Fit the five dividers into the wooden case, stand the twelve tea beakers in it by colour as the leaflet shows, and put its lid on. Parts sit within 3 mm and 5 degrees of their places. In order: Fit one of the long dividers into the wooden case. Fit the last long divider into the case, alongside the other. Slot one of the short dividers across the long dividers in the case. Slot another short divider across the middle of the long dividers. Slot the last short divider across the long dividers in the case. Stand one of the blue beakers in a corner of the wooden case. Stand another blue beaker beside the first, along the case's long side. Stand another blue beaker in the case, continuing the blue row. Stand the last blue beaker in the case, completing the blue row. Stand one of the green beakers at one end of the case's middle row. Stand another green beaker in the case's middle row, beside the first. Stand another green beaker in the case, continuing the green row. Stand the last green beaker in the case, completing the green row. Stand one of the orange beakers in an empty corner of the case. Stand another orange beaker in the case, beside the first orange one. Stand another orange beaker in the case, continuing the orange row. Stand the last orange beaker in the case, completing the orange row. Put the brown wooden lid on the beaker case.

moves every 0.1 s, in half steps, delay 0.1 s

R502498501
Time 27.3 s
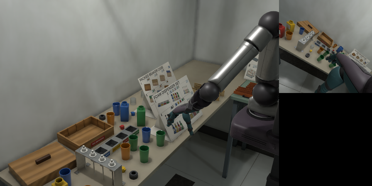C525 R544673526500600500424500565096t515488623i521606624m504606625r487607622l472604602e628560532

hold
Ri501500500r500489501l500498501
Ri502500500m501500500r500458494l502476507
Rm502500500r502437467l506446496
Rm502500500r503451448l507440468
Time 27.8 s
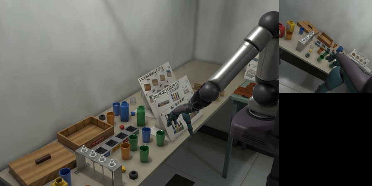C525 R544673526500600500424500565096t515488623i523605624m505606625r487575619l473587608e628560532

Ri501500500r502479458l505464455
Rl501490466
Rl500501485
Rr500500498
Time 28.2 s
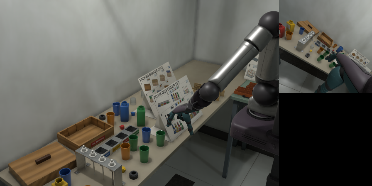C525 R544673526500600500424500565096t515488623i524605624m506606625r490539570l479538564e628560532

Rr500500498l500501497 B503500500
Rr500500498 B511500500
Rr500500498 B522499500
B534499500
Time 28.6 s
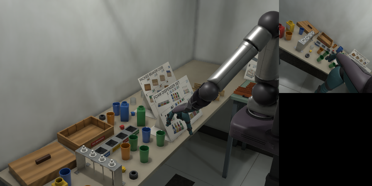C525 R543673527500600500424500565096t515488623i524605624m506606625r490539568l478539560e626560533

Rr500501499l501500500 B544498500
Rr500501499 B552498500
B559497500
R501500502 B565498500
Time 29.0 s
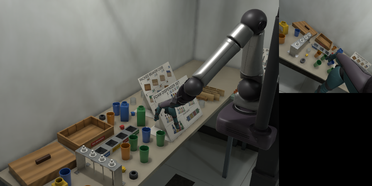C525 R529673541500600500424500565096t515488623i524605624m506606625r490540567l479539559e614560545

B568498500
B569498499
B569497499
B567497500
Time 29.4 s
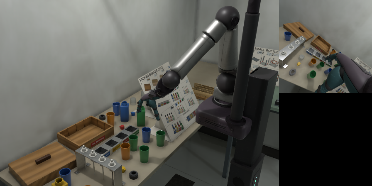C525 R507673561500600500424500565096t515488623i524605624m506606625r490540567l479539559e593560564

B563498500
B557498500
B549498500
B540498500
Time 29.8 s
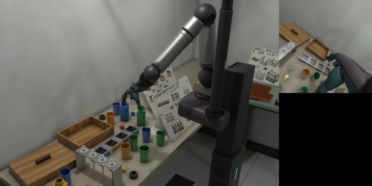C525 R488674578500600500424500565096t515488623i524605624m506606625r490540567l479539559e574560582

B530499500
B519499500
B508500500
hold
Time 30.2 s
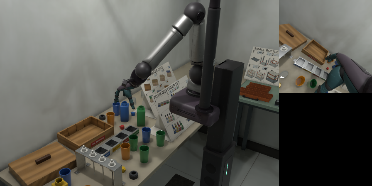C525 R480673586500600500424500565096t515488623i524605624m506606625r490540567l479539559e564560591

hold
hold
hold
hold
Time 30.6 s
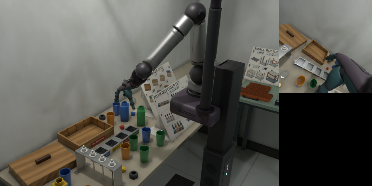C525 R481673585500600500424500565096t515488623i524605624m506606625r490540567l479539559e564560591

hold
hold
R503490503t500505501i500493501m500494500
R505482506t500512501i500485501m500488500
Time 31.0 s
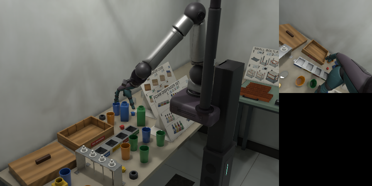C525 R481673586500600500424500565096t515488623i524605624m506606625r490540567l479539559e564560591

R509472513500502500500t500513501i500486501m500488500
R514466525t500513500i500489500m500488500
R525460549500506500500t500512500i500489500m500488500
R537458573500508500500t500513500i500490500m500488500
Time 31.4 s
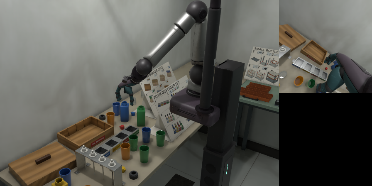C525 R482669588500600500425500566069t515504624i524587626m506590625r490540567l479539559e566559595

R549464598500512500500t500512500i500489500m500488500
R557472612502516501500t500511500i500488500m500488500
R562482622501518502500t500510500i500487500m500488500
R564490623501520502500t500509500i500487500m500488500
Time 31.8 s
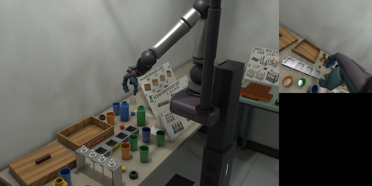C525 R489663604500600500430500571039t515519624i524572626m506574625r490540567l479539559e576556606

R566494623502522501500t500510500i500493500m500488500
R568498624502524501500t500510500i500494500m500494500
R569500622502526501500t500504500m500496500
R569502622504526501500t500504500e562510543
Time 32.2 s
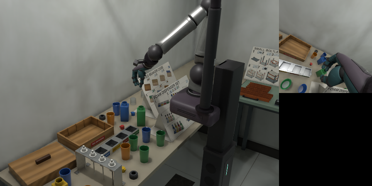C525 R500662625499600501439499580016t515531625i524561626m506562626r490540567l479539559e587556617

R569502622504526501500t500503499i500497499m500496499r500500499
R571502621504526501500t500502500i500500499m500499500
R573504621502528501500
R574504617504530501500e541506481
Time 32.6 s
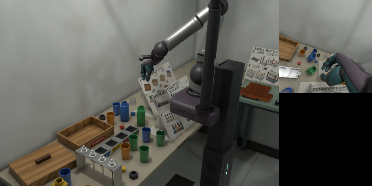C525 R511663646498600502452497588011t515533624i524559625m506559625r490540566l479539559e598558623

R574506617504530501500e524500461
R575504616504532501500e504496449
R577506614504532499500
R579508615504532499500
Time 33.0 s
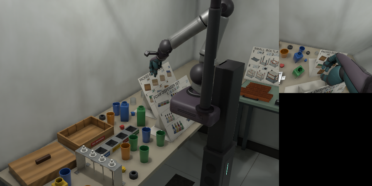C525 R524663665498600503469496595012t515533625i524560625m506560626r490540566l479539559e603559619

R582510613504532499500
R583510614504532501500
R584510612504532501500
R587512609504532499500
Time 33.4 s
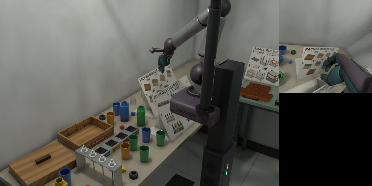C525 R537665685499600505487495599012t515533625i524560625m506560626r490540566l479539559e598557613

R588514607504532499500
R588516607504532499500
R590516605504532499500
R592518606504530499500
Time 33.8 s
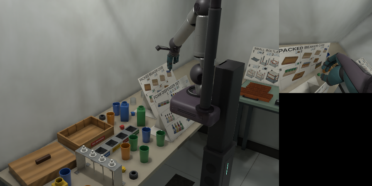C525 R552668703500600507505493600012t515533625i524560625m506560626r490540566l479539559e579556612

R594522605504530499500
R595524603504530499500
R598528599504530499500
R599528598502528501500
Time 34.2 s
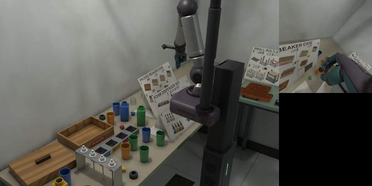C525 R567672720502600509522491597012t515533625i524560625m506560626r490540566l479539559e560559624

R599532596502526501500
R600536592502526501500
R599540589504526499500
R598544587504524499500
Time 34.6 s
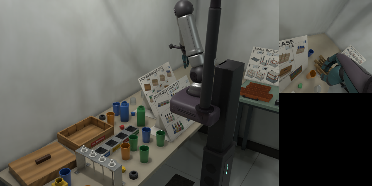C525 R583678736503600509537491592012t515533625i524560625m506560626r490540566l479539559e558565643

R596550586502522499500
R594556584502520499500
R594564579502518499500
R590570576502516499500
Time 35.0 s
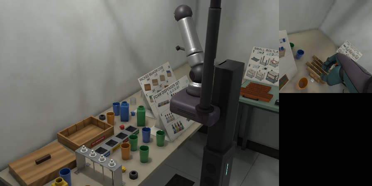C525 R599686751505599509548490587012t515533625i524560625m506560626r490540566l479539559e561574661

R584580570502514499500
R577588564502514499500
R567602555502510499500
R556608545502508499500
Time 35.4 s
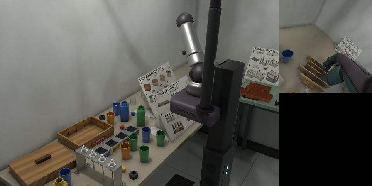C525 R613700763506599509556489582012t515533625i524560625m506560626r490540566l479539559e566588678

R541606531
R525596520502504499500
R514572508
R505550504
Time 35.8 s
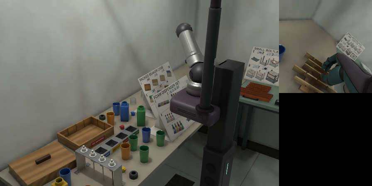C525 R620718769507599509558488580012t515533625i524560625m506560626r490540566l479539559e568605689

R502526501
hold
hold
hold
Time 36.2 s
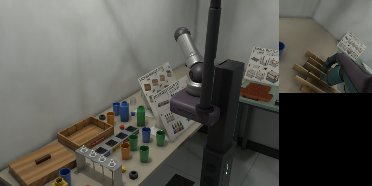C525 R621723770507599510558488580012t515533625i524560625m506560626r490540566l479539559e566612692

hold
hold
R500498494
R500496494
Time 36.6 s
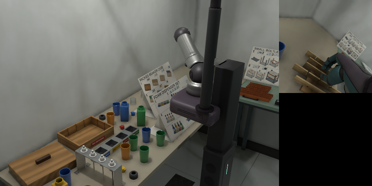C525 R621723770507599510558488580012t515533625i524560625m506560626r490540566l479539559e566612692

hold
hold
hold
R504514495
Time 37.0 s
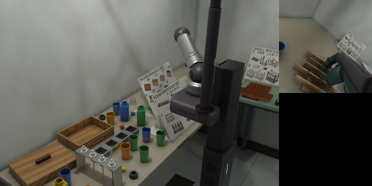C525 R620723769507599510558488580012t515533625i524560625m506560626r490540566l479539559e565612692

R506530495
R506550493
R506560495
R503562497
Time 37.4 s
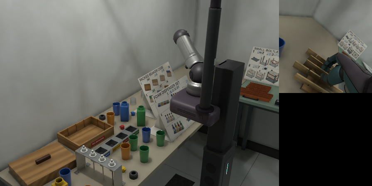C525 R621729769507599510558488580012t515533625i524560625m506560626r490540566l479539559e565615693

R501558496
R501544498
R501530498
hold
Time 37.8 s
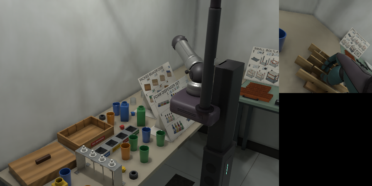C525 R622738769507599510558488580012t515533625i524560625m506560626r490540566l479539559e563625696

hold
hold
hold
Rt500505500i500496501m500495500
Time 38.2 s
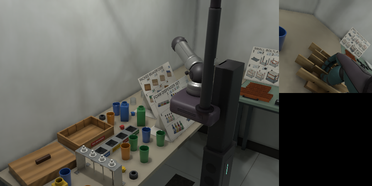C525 R622739769507599510558488580012t515533625i524560625m506560626r490540566l479539559e563627696

hold
Rt500506500i500495500m500494500
Rt500505500i500493500m500494500
Rt500502499i500498499m500499499
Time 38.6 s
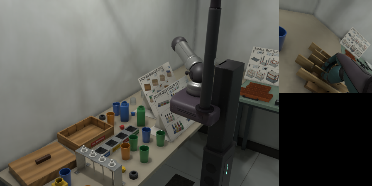C525 R622739769507599510558488580002t515538625i524555626m506555626r490540566l479539559e563627696

Rt500508497i499496498m500497497r500500499l500500499
Rt501515494i498494497m500494496r500500497l500500497
Rt502518493i498492497m499492496
R499488496r500500497l501500497
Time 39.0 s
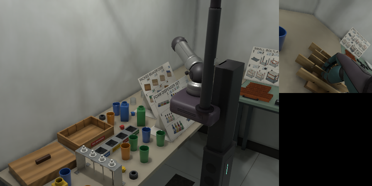C525 R622739769507599510558488580000t515540624i524554626m507554625r490540564l479539557e563627696

R499470496i498491496m499491496r500500497
R499438498l501501498
R499402498r500500497l500500498
R495374494
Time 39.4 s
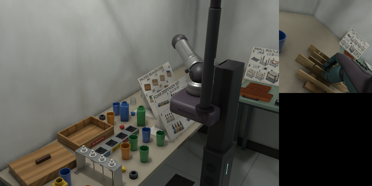C525 R621734769508599510558488580000t515540624i524554625m506554625r490540561l479540555e563623695

R489360488i498492497r500501497l500500498
R478360481499498502500
R468362474499496502500
R454370466499494502500r500501499l500501499
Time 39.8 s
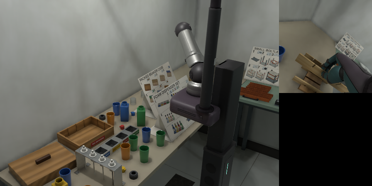C525 R619711767507599510558487580000t515540624i524554625m506554625r490540558l479540552e566603688

R440378457500492500500
R427388450498490499500e487402409
R419398443498488499500r499501499l500501499e484410404
R412408437500488500500e483416401
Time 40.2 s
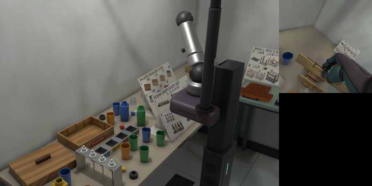C525 R609691761507599510554488583000t515540624i524554625m506554625r490541557l478541552e565585675

R406418431499486502500e479426400
R400428429499484502500e478436398
R395438426498482501500e480444396
R393446425498480499500e484452397
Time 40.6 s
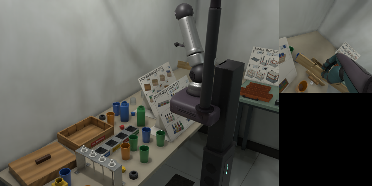C525 R593677750505599511547488587000t515540624i524554625m506554625r490542556l478542551e561571658

R389452424500478500500
R389458422500476500500
R388462421499476502500
R388468421498476501500
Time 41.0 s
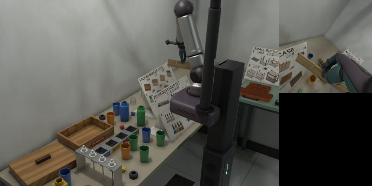C525 R574669737504599512535487593000t515540624i524554625m506554625r490542556l478542551e558564640

R388472421498474501500
R388476421498472499500
R386480419500472500500
R386482419499472502500
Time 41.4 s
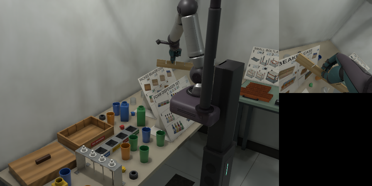C525 R554664724502599512521488597000t515540624i524554625m506554625r490542556l478542551e560560626

R386486421499472502500
R386488421498470501500
R386492421498470499500
R386492421498470499500
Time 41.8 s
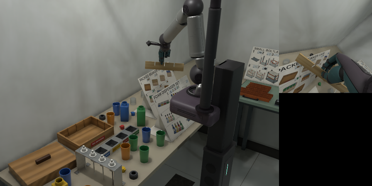C525 R535662711500599512505488599000t515540624i524554625m506554625r490542556l478542551e566558617

R384494420499470502500
R384496420499470502500
R384498420499470502500
R386500421498470499500
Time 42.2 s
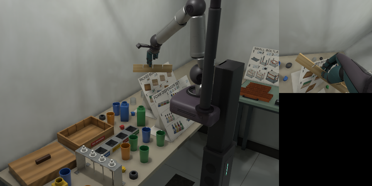C525 R515661697498599511487489599000t515540624i524554625m506554625r490542556l478542551e568557614

R386502421498470501500
R386504421498468501500
R386506421499470502500
R386508421500470500500e456510500
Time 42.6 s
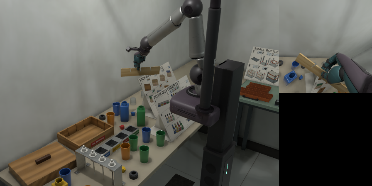C525 R495662684496599510470489595000t515540624i524554625m506554625r490542556l478542551e564558613

R386510421500472500500
R385514423498472501500
R385516423498472501500
R388520421499472502500
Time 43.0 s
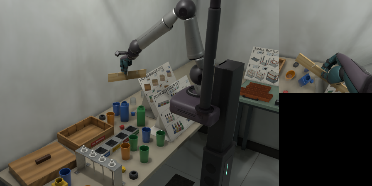C525 R475664671495599509455490589000t515540624i524554625m506554625r490542556l478542551e556560612

R389522422499474502500
R389526422499476502500
R389532424499476502500
R390538426499476502500
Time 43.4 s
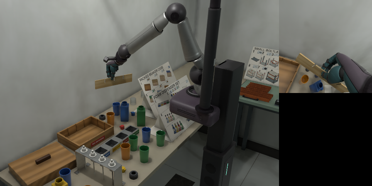C525 R455668658493599508442490581000t515540624i524554625m506554625r490542556l478542551e545564611

R392544427499478502500
R396550428499480502500
R398558429500482500500
R403568432500484500500
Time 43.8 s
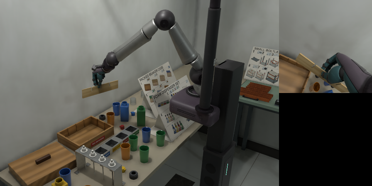C525 R436676645492599506432490573000t515540624i524554625m506554625r490542556l478542551e532572609

R406578435499484502500
R415588442499486502500
R424600447499488502500
R438610457499492502500e426596481
